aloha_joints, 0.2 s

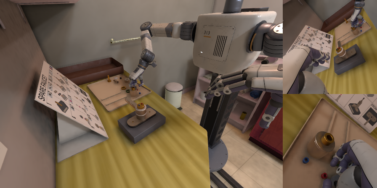R joints 92 76 -120 133 31 -56 79, 438 -286 874, 1 0 -100, 100 -1 1, 15, tips 17 25 106, 17 67 108, 6 44 74, -10 40 66, -22 39 60. L joints 57 74 -37 99 128 -78 -51, 480 310 1117, 8 -30 -95, -24 92 -31, 96, tips 15 12 123, 21 -106 124, 4 -106 125, -13 -107 122, -28 -104 102. Torso joints 692. Base. Camera 781 407 1314, -40 -74 -54, -86 51 -6
[1.001, 1.290, -0.638, 1.724, 2.235, -1.360, -0.893, 1.00, 0.015, 0.012, 0.123, 0.021, -0.106, 0.124, 0.004, -0.106, 0.125, -0.013, -0.107, 0.122, -0.028, -0.104, 0.102, 1.606, 1.328, -2.091, 2.323, 0.543, -0.984, 1.386, 0.16, 0.017, 0.025, 0.106, 0.017, 0.067, 0.108, 0.006, 0.044, 0.074, -0.010, 0.040, 0.066, -0.022, 0.039, 0.060, 0.692, 0.000, 0.000, 0.000]

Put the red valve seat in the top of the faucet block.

[1.001, 1.290, -0.638, 1.723, 2.235, -1.360, -0.893, 1.00, 0.015, 0.012, 0.123, 0.021, -0.106, 0.124, 0.004, -0.106, 0.125, -0.013, -0.107, 0.122, -0.028, -0.104, 0.102, 1.587, 1.320, -2.095, 2.312, 0.520, -0.969, 1.396, 0.09, 0.017, 0.030, 0.106, 0.017, 0.063, 0.108, 0.006, 0.043, 0.074, -0.010, 0.041, 0.065, -0.021, 0.039, 0.060, 0.692, 0.000, 0.000, 0.000]
